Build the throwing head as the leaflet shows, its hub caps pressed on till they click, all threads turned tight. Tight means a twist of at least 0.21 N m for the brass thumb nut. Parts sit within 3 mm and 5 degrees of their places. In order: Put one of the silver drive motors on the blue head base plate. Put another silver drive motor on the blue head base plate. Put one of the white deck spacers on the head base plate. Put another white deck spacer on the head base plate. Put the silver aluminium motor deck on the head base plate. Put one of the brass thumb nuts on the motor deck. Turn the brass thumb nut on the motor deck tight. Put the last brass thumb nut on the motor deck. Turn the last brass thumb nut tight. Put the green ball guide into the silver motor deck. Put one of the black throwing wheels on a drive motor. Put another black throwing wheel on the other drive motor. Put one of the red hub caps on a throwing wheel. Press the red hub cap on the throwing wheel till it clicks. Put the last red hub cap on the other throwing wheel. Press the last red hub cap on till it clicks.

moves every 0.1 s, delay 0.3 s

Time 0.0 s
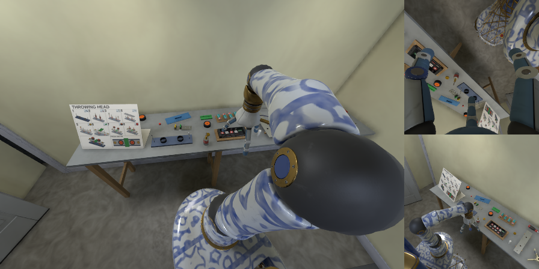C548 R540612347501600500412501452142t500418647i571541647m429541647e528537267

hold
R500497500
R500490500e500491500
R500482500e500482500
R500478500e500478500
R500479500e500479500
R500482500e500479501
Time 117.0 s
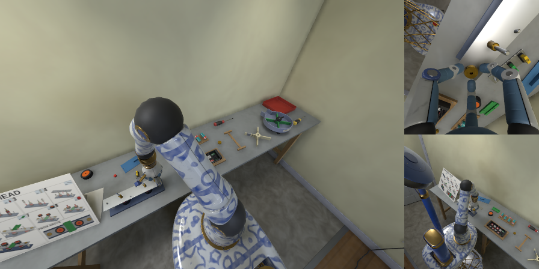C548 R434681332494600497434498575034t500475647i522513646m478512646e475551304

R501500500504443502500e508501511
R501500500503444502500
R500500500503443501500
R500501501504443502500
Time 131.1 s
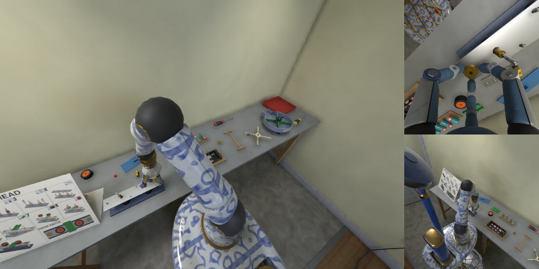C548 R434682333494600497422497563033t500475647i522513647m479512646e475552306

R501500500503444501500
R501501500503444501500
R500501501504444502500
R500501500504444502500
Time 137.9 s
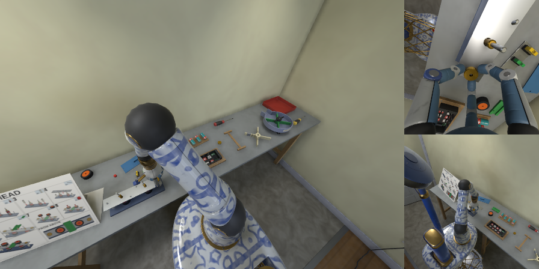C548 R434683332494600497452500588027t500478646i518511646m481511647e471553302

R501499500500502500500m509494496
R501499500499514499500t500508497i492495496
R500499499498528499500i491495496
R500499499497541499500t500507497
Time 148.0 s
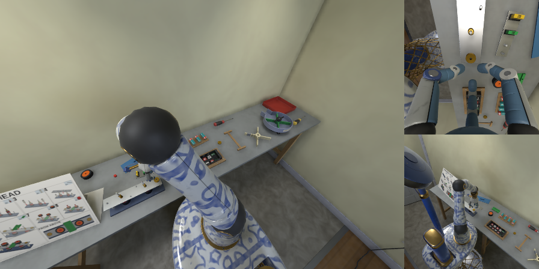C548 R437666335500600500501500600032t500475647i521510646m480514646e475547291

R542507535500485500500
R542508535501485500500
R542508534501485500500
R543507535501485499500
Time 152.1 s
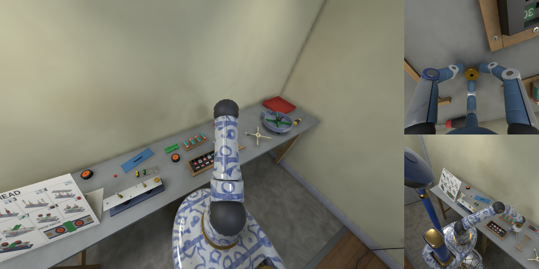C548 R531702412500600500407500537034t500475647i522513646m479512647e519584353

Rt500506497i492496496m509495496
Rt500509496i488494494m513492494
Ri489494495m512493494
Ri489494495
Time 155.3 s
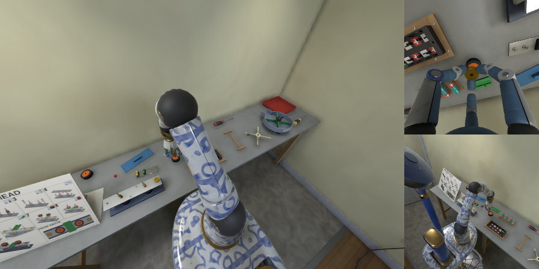C548 R453676367500600500407500537022t500481646i517509646m484509646e480555317

R454496474
R454496473
R454495472
R454495473
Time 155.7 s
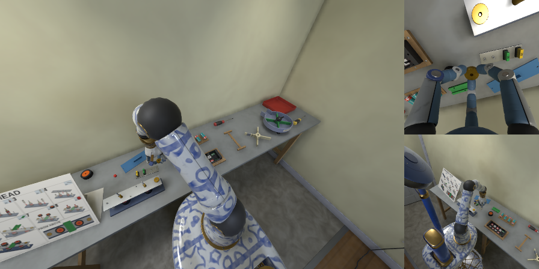C548 R432674356501600500407500536022t500481646i517509646m484509646e472556310

R454496473
R454496473
R455495471500498501500
R457495469500497501500
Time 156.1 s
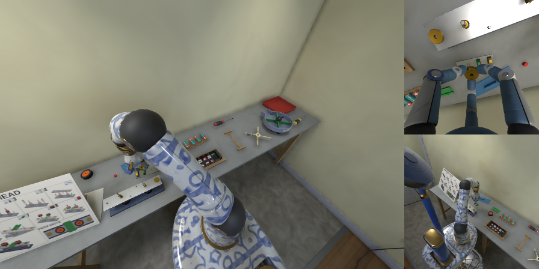C548 R412672344501600500407501536022t500481646i517509646m484509646e463560304

R460495465500496500500e481514482
R465496462500493500500e484512481
R475496457500489501500e491505481
R486496456500487501500
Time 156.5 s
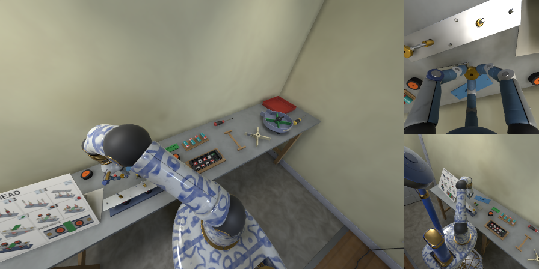C548 R391670331500600500406500534022t500481646i517509646m484509646e454566299

R494498460500487501500
R498502468499488500500
R500509480499492500500
R500514490500496500500m514489492
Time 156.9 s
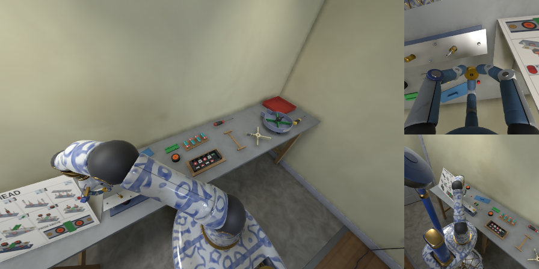C548 R380669313500600501402500520022t500481646i517509646m484509646e449569290

R500512496
R500507499
hold
hold
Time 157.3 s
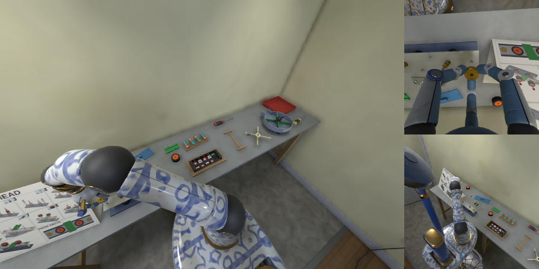C548 R379673303500600500400500507022t500481646i517509646m484509646e448570287

hold
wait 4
R500504501
R500508502
R500510502
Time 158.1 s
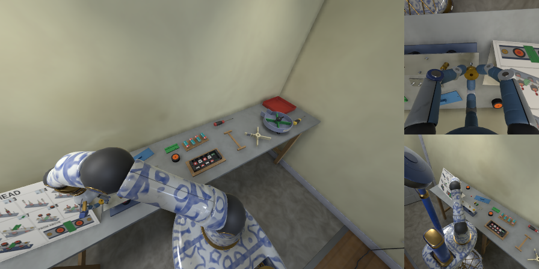C548 R379674303500600500400500507022t500481646i517509646m483508646e448570287

R499510502t500512494i486492493m515491492
R499508501
R500505500
hold
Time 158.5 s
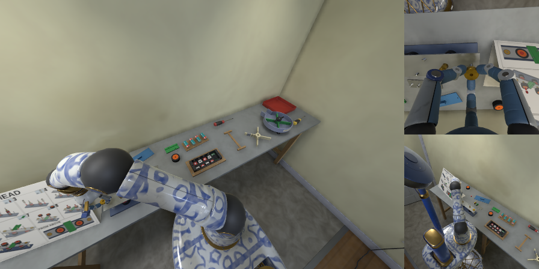C548 R379678304500600500400500507022t500481646i517509646m483508646e447572287

hold
hold
R500501501
R500503501
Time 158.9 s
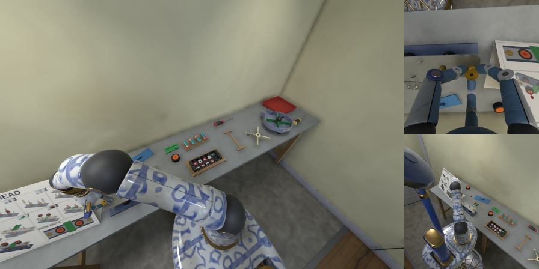C548 R379680304500600500400500507022t500481646i517509646m484509646e446573287

R500505500
R501505500
R500499500
hold
R500498500
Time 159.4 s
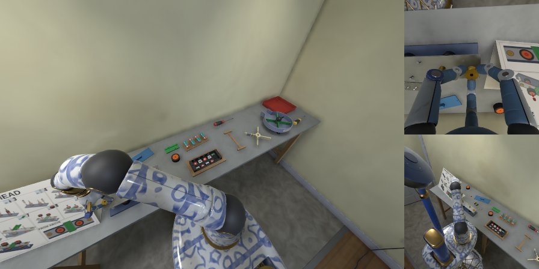C548 R379681304500600500400500507022t500481646i517509646m484509646e445574288

hold
hold
hold
R500495500
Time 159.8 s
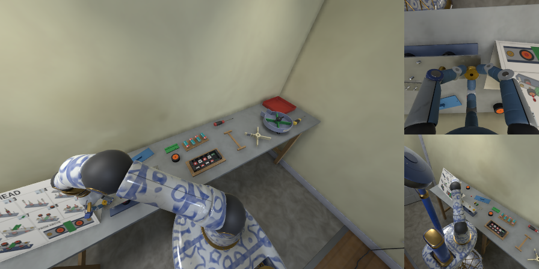C548 R379681304500600500400500507022t500481646i517509646m484509646e445574288

R500490500
R500487500
R501486500
R501489500
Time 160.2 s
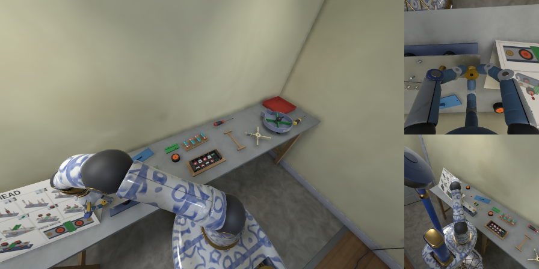C548 R379680304500600500400500507022t500481646i517509646m484509646e446573287

R500493500
hold
hold
hold
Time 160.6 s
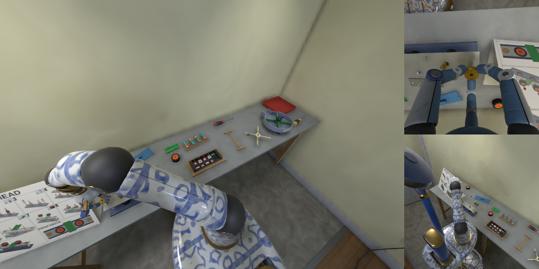C548 R379675304500600500400500507022t500481646i517509646m484509646e447571287

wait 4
R501503500m514489492
R501507500
R500510500
R500510500
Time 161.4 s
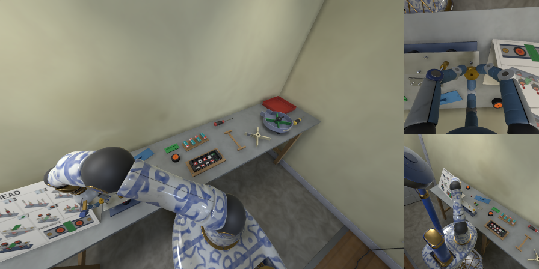C548 R379675304500600500400500507022t500481646i517509646m484509646e448571287

R500508500
R500505500501500500500
hold
hold
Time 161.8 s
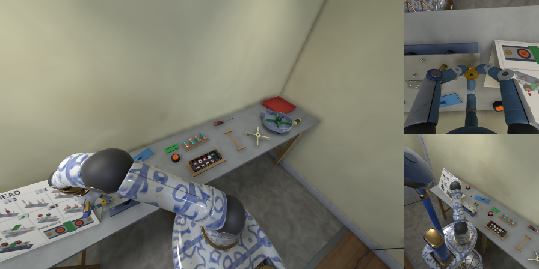C548 R379679304500600500400500507022t500481646i517509646m483509646e446572287

hold
R501501500
R500503500
R500505500
R500505500
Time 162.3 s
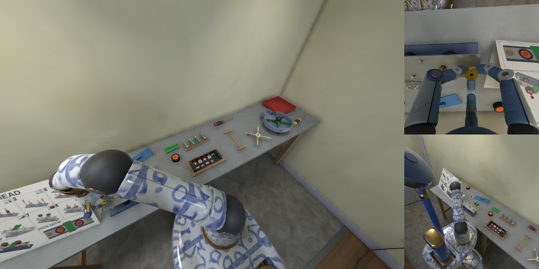C548 R379680304500600501400500507022t500481646i517509646m483509646e446573287

R500505500
R500505500
hold
R500499500m514492493
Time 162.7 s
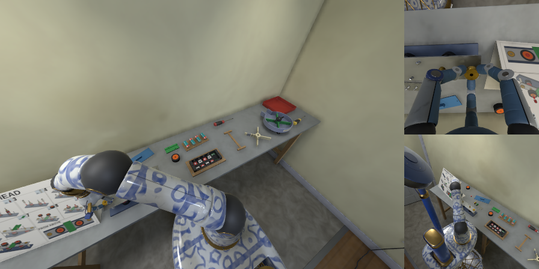C548 R379682304500600501400500507022t500481646i517509646m483509646e445574287

hold
hold
hold
hold
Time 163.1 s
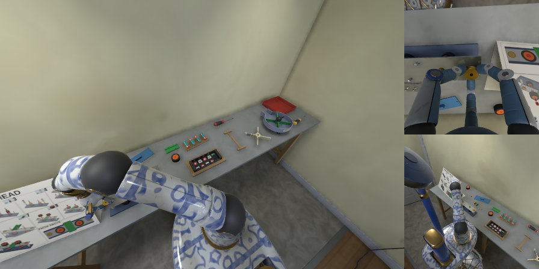C548 R379683304500600501400500507022t500480646i517509646m483508646e445574287

hold
R500500500501513500500
R500500500502526500500
R500500500502536500500t500512495i487493494m513491493
R500500500502544501500
R500500499503548501500
R500500499503548501500t500511495i487495494m511491493
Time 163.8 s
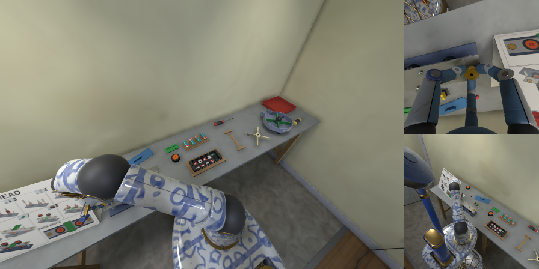C548 R379683304501600503405500532022t500481646i517508646m484509646e445575285

R499500500502548502500i488495494
R499500500502548503500t500507497i491496496m508494495
R500500500502548503500t500503499i497498499m503498499
R500501500501547502500t500499500i501500500m501501500
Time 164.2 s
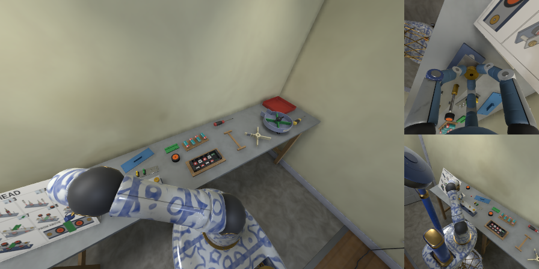C548 R379683304502600506450496587022t500481646i517508646m483509646e443576278

R500501500500540502500t500499500i502500500m500501500
R499500500501528502500t500498500i502501500m499500500
R500500499501503500500t500498500i502501500m498500500e500501495
R500499499500478499500t500497500i502502500m498500499e501498502
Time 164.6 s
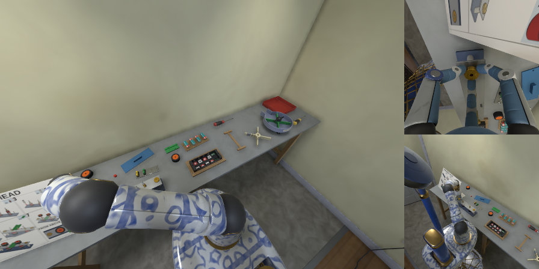C548 R379683304502600506519493598025t500479646i518509646m483511647e442578272

R500496500499459498500t500499500i502501500m498500499
R501493501499449497500
R500493500499446497500m499501500
R500495500499445497500t500499500i500501500m499501500
